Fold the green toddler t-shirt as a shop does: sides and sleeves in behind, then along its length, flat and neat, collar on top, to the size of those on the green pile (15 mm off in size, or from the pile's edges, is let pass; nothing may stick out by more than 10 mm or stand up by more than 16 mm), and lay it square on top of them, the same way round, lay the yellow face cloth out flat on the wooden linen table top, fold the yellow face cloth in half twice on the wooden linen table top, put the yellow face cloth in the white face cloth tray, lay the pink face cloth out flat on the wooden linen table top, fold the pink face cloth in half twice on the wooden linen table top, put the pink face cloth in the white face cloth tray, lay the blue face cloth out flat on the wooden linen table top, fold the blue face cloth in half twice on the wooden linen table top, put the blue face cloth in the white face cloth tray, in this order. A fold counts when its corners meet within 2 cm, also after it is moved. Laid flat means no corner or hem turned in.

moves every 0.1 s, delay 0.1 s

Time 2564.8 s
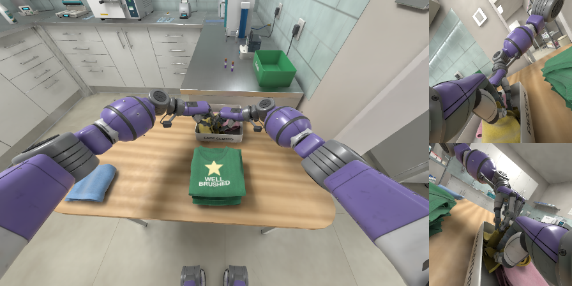C551 R498616366454589506416455531000t516536623i516555624m507544568r490540560e560569290 L490606362543590511413544477000t515461623i516444625m507455562r490457556e416562289 E500552

R499499500t500504499m500500497r500501498
Rm500500497r500501498
Rm500501498
R500500501r500501499
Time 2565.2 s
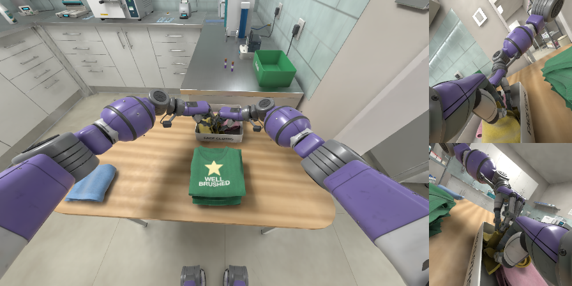C551 R498616366454589506416455531000t516536623i516555624m507544563r490542556e560569290 L490606362543590511413544477000t515461623i516444625m507455562r490457556e416562289 E500552

Ri500496499m500501499
hold
Rt500504499
Rt500505499
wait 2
Ri501496499
Ri501495499
hold
Rt500506498
R500499500
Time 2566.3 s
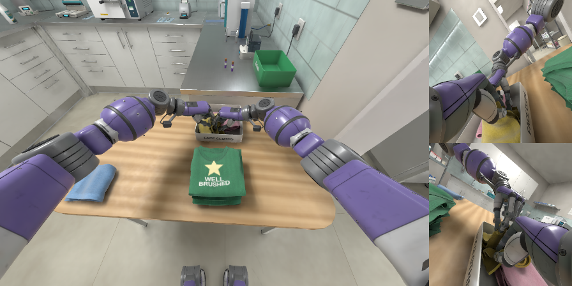C551 R498616366454589506416455531000t515536623i517554624m507545563r490543556e560569290 L490606362543590511413544477000t515461623i516444625m507455562r490457556e416562289 E500552

R501498500
R501496500
R502496500
R502496500
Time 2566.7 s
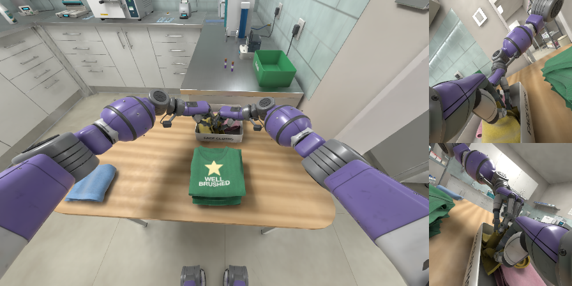C551 R498615366454589506416455531000t515537623i517554625m507545563r490543556e560569290 L490606362543590511413544477000t515461623i516444625m507455562r490457556e416562289 E500552

R503498499500500499500
R504499499
R504500499499500498500
R504500500
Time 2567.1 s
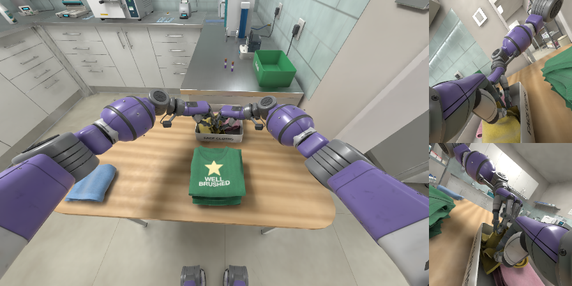C551 R500614366455589506416456531000t515537623i517554625m507545563r490543556e562569289 L490606362543590511413544477000t515461623i516444625m507455562r490457556e416562289 E500552

R504500500499500498500
R505500500i501495498
R504499499499500498500
R504499499
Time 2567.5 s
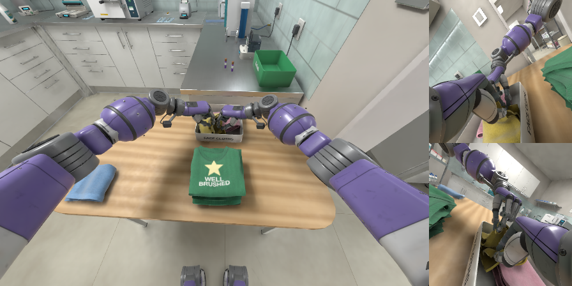C551 R502614366457590505415458531000t515537623i517554624m507545563r490543556e563568290 L490606362543590511413544477000t515461623i516444625m507455562r490457556e416562289 E500552

R504500500
R504500500499499499500
R504500500499499498500
R503500499
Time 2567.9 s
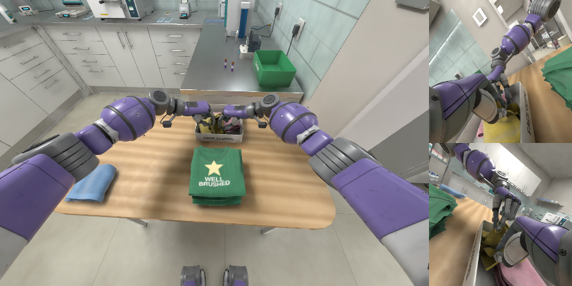C551 R503614365459591503414460531000t515537623i517554624m507545563r490543556e564567290 L490606362543590511413544477000t515461623i516444625m507455562r490457556e416562289 E500552

R502500499
hold
hold
R500501501499501498500
R500502501499501496500
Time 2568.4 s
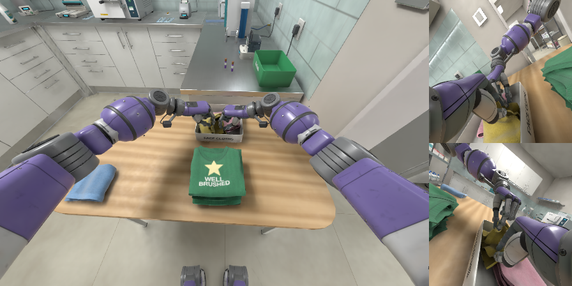C551 R504614365460591503413461531000t515537623i517554624m507545563r490543556e564567290 L490606362543590511413544477000t515461623i516444625m507455562r490457556e416562289 E500552

R501502500499500495500
R501502500498500495500
R501502501498500495500
R500503501498500495500
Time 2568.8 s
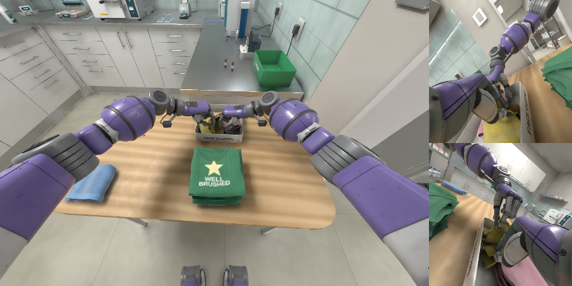C551 R504615365466594501411468533000t515537623i517554624m507545563r490543556e564565291 L490606362542590511413544477000t515461623i516444625m507455562r490457556e416562289 E500552

R501503500499500495500
R501502500499500496500
R501501500499500497500
hold
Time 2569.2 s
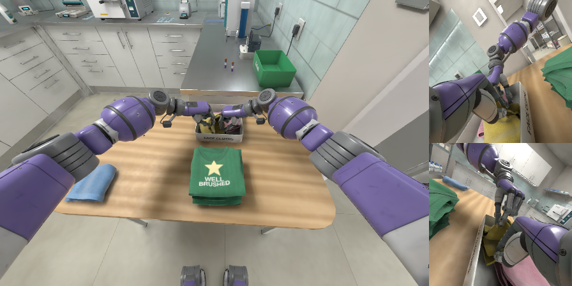C551 R505616365472596500410473533000t515537623i517554624m507545563r490543556e563564292 L490606362543590511413544477000t515461623i516444625m507455562r490457556e416562289 E500552

hold
hold
R499501500499500499500
R498501500499500498500
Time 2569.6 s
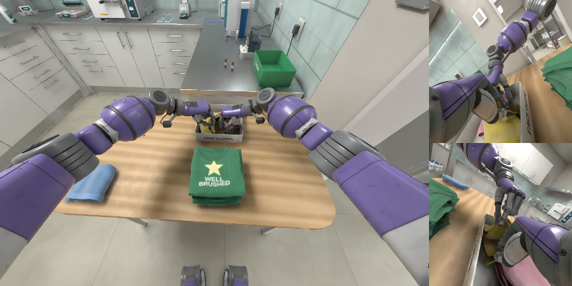C551 R505616365473596499409475533000t515537623i517554624m507545563r490543556e563564292 L490606362543590511413544477000t515461623i516444625m507455562r490457556e416562289 E500552

R498500501498500497500t500504499i500498499m500500502r500499502
R498499501499500496500t500499500i499504500m500498506r500498506
R499499501499500496500t500493501i498510501m500497508r500498507
R499500501499500496500t500495501i499508501m499499508r500499506
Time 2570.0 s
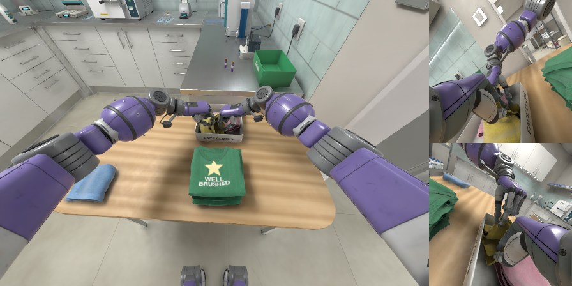C551 R504616366478597497408480534001t515535624i516558624m507543568r490541561e561562293 L490606362543590511413544477000t515461623i516444625m507455562r490457556e416562289 E500552

R499500501498500497500t500491501i499511501r500499505
R499499501498500497500t500496501i499506501m500501503r500500503
R499499501499500496500t500492500i499508500m500500502
R499499500499500496500t500494500
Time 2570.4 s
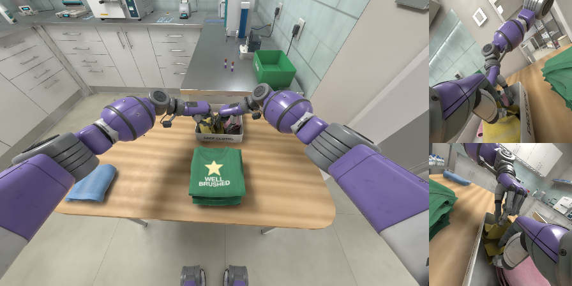C551 R504616366482598495407485534012t515528625i515567626m506544573r490540566e560561294 L490606362542590511413544477000t515461623i516444625m507455562r490457556e416562289 E500552

R499500500
hold
hold
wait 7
R500493500
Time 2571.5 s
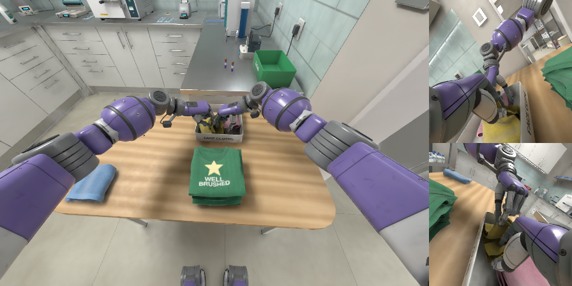C551 R504616366485599494407488534020t515523625i515571625m506543574r490540566e559560295 L490606362543590511413544477000t515461623i516444625m507455562r490457556e416562289 E500552

R500485500e508492502
R500480500
R500481500
R500482500500499499500
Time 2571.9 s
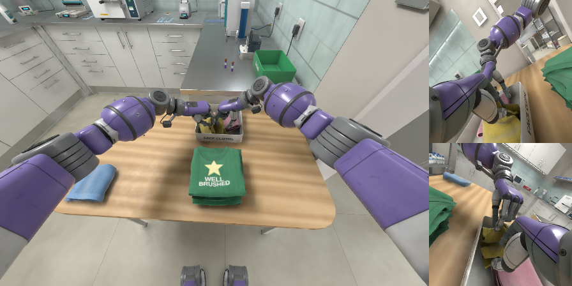C551 R504610366485599494407488535020t515523625i515571625m506543574r490540566e562557296 L490606362543590511413544477000t515461623i516444625m507455562r490457556e416562289 E500552

R501481499
R505478495
R511476492
R514474490
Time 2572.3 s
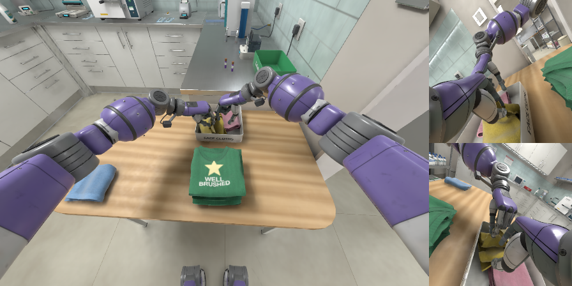C551 R506602365486599494407488534020t515523625i515571625m506543574r490540566e565554296 L490606362543590511413544477000t515461623i516444625m507455562r490457556e416562289 E500552

R514474489
R514474489
R514474489
R514474490e520488494
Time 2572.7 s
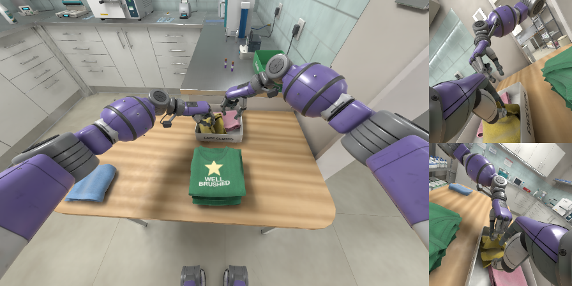C551 R511591360486599495407488534020t515523625i515571625m506543574r490540566e575552293 L490606362543590511413544477000t515461623i516444625m507455562r490457556e416562289 E500552

R513475490e518488494
R508485494e511492496
R503494498
R500500500
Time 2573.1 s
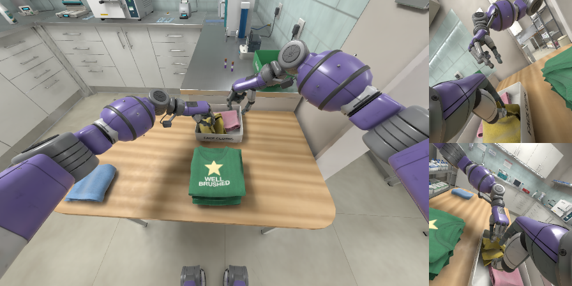C551 R515583357486599495407488534020t515523625i515571625m506543574r490540566e581547291 L490605362543590511413544477000t515461623i516444625m507455562r490457556e416562289 E500552

hold
R500500498500501500500
R504497489501504500500 L503501499500500504500
R507495479502507500500 L507503499500500508500
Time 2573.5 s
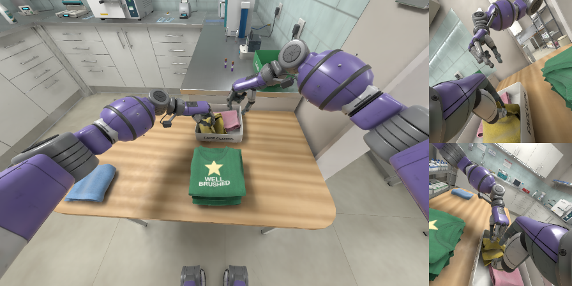C551 R516583355486599495407488536020t515523625i515571625m506543574r490540566e584547289 L490606362541591511412543477000t515461623i516444625m507455562r490457556e416561289 E500552

R510493473503508500500 L510503499500499510500
R510493473503508500500 L510504499500499510500e503486508
R509493474502508500500 L509504499500499510500
R508493473502508501500 L508504499500499510500
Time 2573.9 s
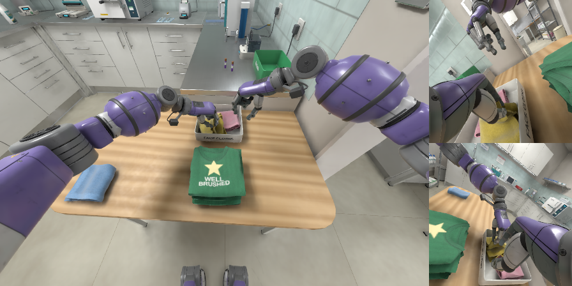C551 R520579345486599501412487546020t515523625i515571625m506543574r490540566e596546280 L493607361528595511408530476000t515461623i516444624m507455562r490457556e417556293 E500552

R509493473502509501500 L509504499500499510500
R510492472503509500500 L509504499500499511500
R509493473502508500500 L507504499500500510500
R508493473502508500500 L506505499499500509500
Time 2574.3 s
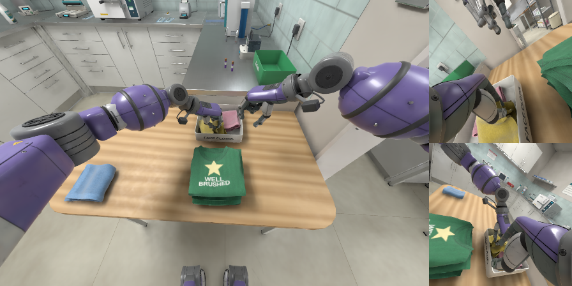C551 R523577335486599506418485555020t515523625i515571625m506543574r490540566e603545272 L496609361515598512405518475000t515461623i516444624m507455562r490457556e420553295 E500552

R508493473502508500500 L504506499499500509500
R508493474502508500500 L505506498500500509500
R506496484 L504505499500500509500
R502498494 L505506499500500509500
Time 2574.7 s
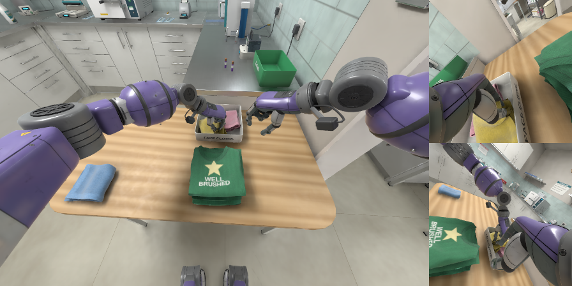C551 R526574324487598511425483564020t515523625i515571625m506543574r490540566e611541261 L498612360501599511403504475000t515462623i516444624m507455562r490457556e425549299 E500552

R500500500500500500500 L504506500499500509500
L505506500499500509500
L505506499500500509500e516491506
L504505499500500509500
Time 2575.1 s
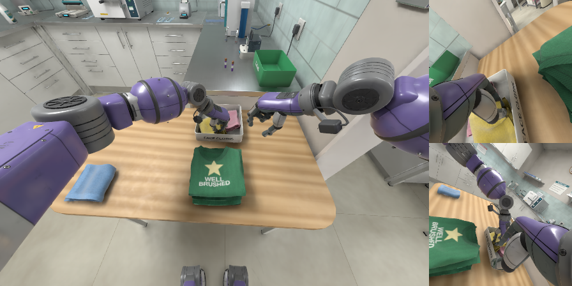C551 R527574324487598511425482564020t515523625i515571625m506543574r490540566e611541260 L499614360490599510403493475000t515462623i516444624m507455562r490457556e430547300 E500552

L502503499500500506500
hold
hold
hold
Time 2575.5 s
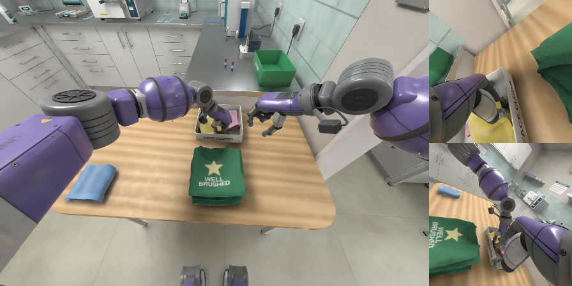C551 R526574324487598511425483564020t515523625i515571625m506543574r490540566e611541261 L499615360483598510404486475000t515462623i517444624m507455562r490457556e434545301 E500552

L502500501
L504500501500500499500
L505500501t500498499i500502499m500500502r500501502
L504500501501500499500t500503501i499497501m500503505r500501505
L504500501t500509501i499491501m499502511r500503507
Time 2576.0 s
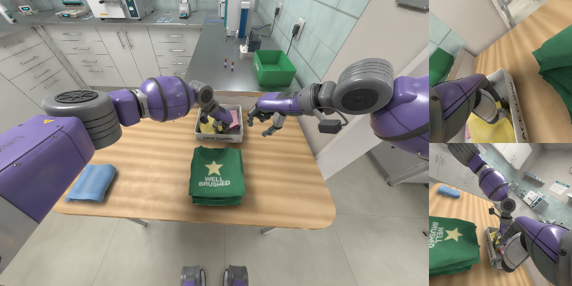C551 R526574324487598511425483564020t515523625i515571625m506543574r490540566e611541261 L501615360484598510404487475000t515462623i516444624m507455563r490457556e435545302 E500552

L504500501500500499500t500507501i499493501r500502507
L504500501500500499500t500510501i499490501r500501505
L504500501t500503500i499497500r500500503
L504499501500499499500t500507500i500494500m500499501
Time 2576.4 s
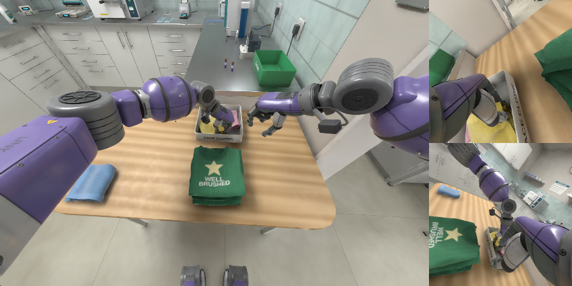C551 R526574324487598511425483564020t515523625i515571625m506543574r490540566e611541261 L502615361485598511404488475012t515472624i515434626m506457574r490460565e436545302 E500552

L504499501t500506500i500494500
L503500501500500499500
hold
hold
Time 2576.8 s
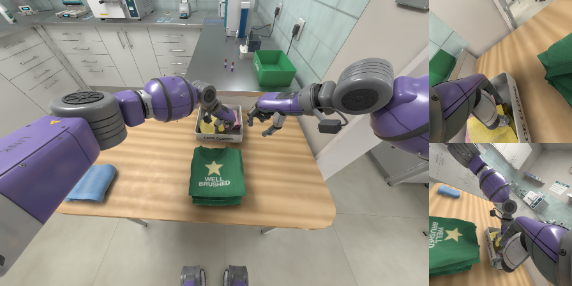C551 R526574324487598511425483564020t515523625i515571625m506543574r490540566e611541261 L504615361486598510404489474021t515478624i515428626m506456574r490460566e437546302 E500552

hold
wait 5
L500493500
L501487500
L501483500
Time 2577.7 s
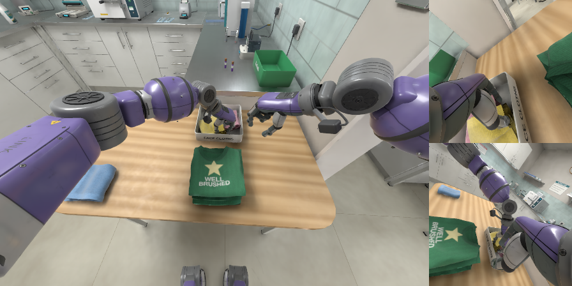C551 R526574324487598511425483564020t515523625i515571625m506543574r490540566e611541260 L504613361486599511404489474022t515478624i515428626m506456574r490460566e436544302 E500552

L501484500
L501484500
L501483499
L495478496
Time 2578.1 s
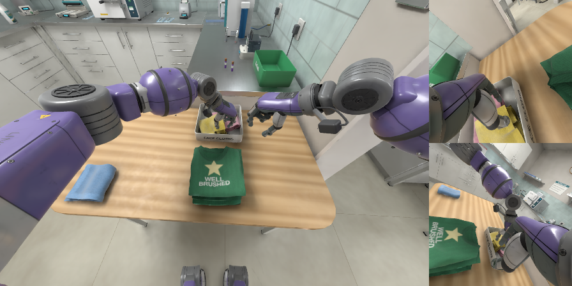C551 R526574324487598511425483564020t515523625i515571625m506543574r490540566e611541261 L504607361486599511404490474022t515478624i515428626m506456574r490460566e435542302 E500552

L489474493e480481499
L484471491
L485472491500500500500
L485471491
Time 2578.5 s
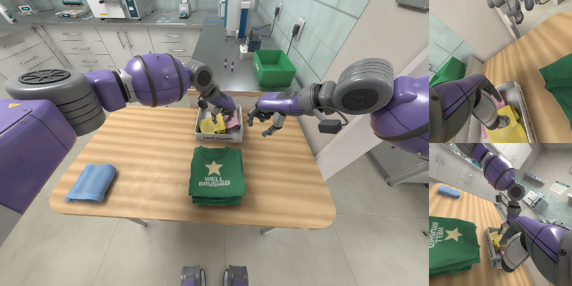C551 R526574324486598511425483563020t515523625i515571625m506543574r490540566e611541261 L500596358486598511404490474022t515478624i515428626m506456574r490460566e426534302 E500552

L485471491
L485471491
L486474492
L491483495
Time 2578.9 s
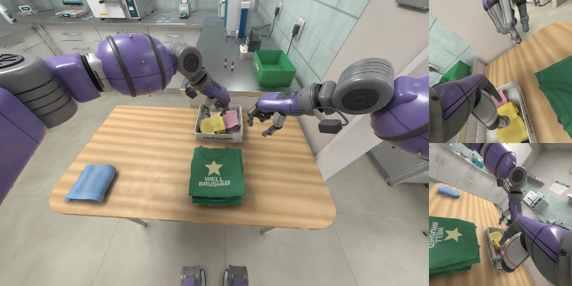C551 R526574324486598511425482563020t515523625i515571625m506543574r490540566e611541261 L494585355486598511404490474022t515478624i515428626m506456574r490460566e420529300 E500552

hold
hold
L501500500
hold
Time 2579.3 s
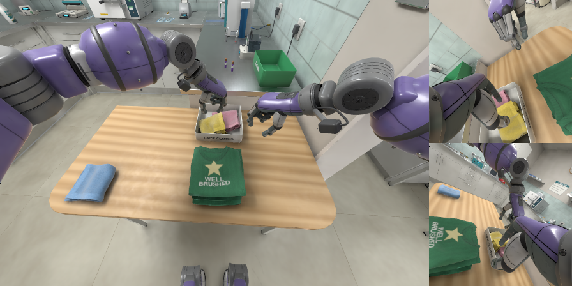C551 R526574324487598511425483564020t515523625i515571625m506543574r490540566e611541260 L492581354486598511404490474022t515478624i515428626m506456574r490460566e417527299 E500552

B499502500
B498504500
B497508500
R499500500 B495511500
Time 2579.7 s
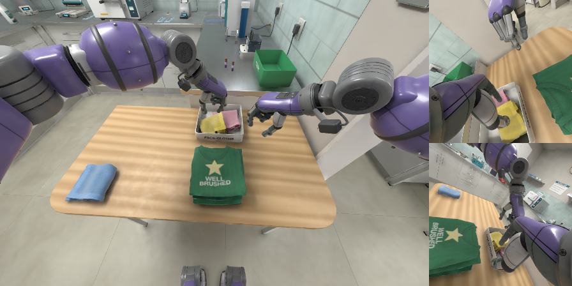C551 R526574324486598511425483563020t515523625i515571625m506543574r490540566e611541261 L492581353486598511404490474022t515478624i515428626m506456574r490460566e417527299 E500552

B493515500
B492518500
B491520500
B489523500
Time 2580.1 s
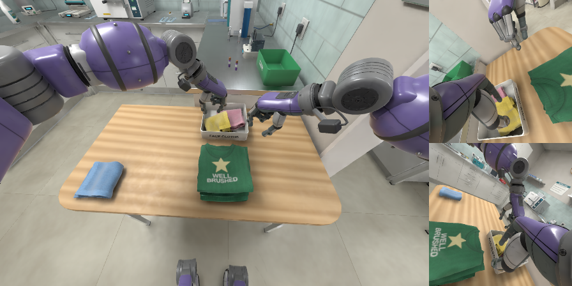C551 R526574324486598511425482563020t515523625i515571625m506543574r490540566e612541261 L492581354486598511404490474022t515478624i515428626m506456574r490460566e418527300 E500552

B488526500
B487528500
B486531499
B485533499
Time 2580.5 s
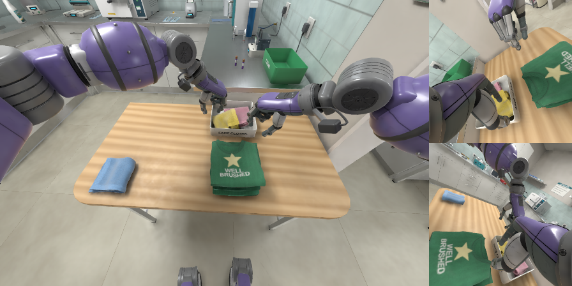C551 R526574324486598511425482563020t515523625i515571625m506543574r490540566e613541261 L492581353486598511404490474022t515478624i515428626m506456574r490460566e419527300 E500552

B484535500
B483537500
B482538500
B482540500
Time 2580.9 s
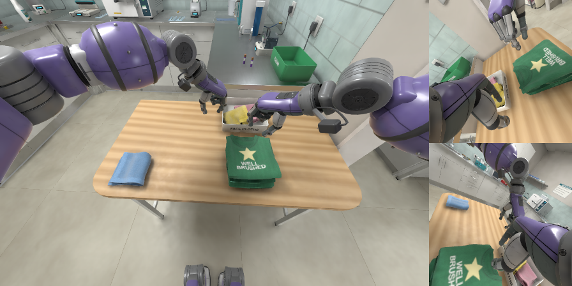C551 R526574324487598511425483563020t515523625i515571625m506543574r490540566e613541262 L492581354486598511404490474022t515478624i515428626m506456574r490460566e419527300 E500552

B481541500
B481542500
B480542500
B481542500
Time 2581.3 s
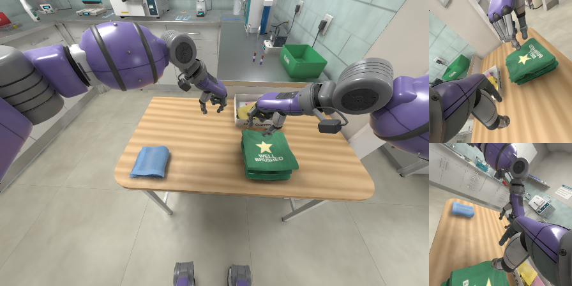C551 R526574324486598511425483563020t515523625i515571625m506543574r490540566e613541262 L492581354486598511404490474022t515478624i515428626m506456574r490460566e419527300 E500552

B481542499
B481542499
B481541500
B481540500
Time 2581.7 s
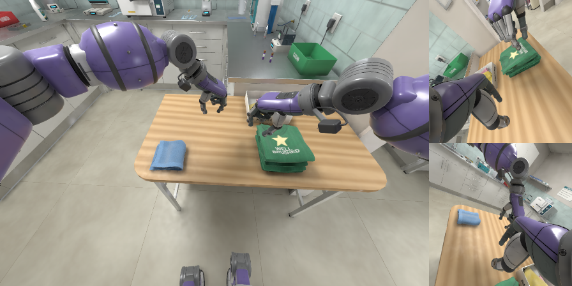C551 R526574324487598511425483564020t515523625i515571625m506543574r490540566e613541261 L492581353486598511404490474022t515478624i515428626m506456574r490460566e419527300 E500552

B482539500
B483538500
B484537500
B484535499
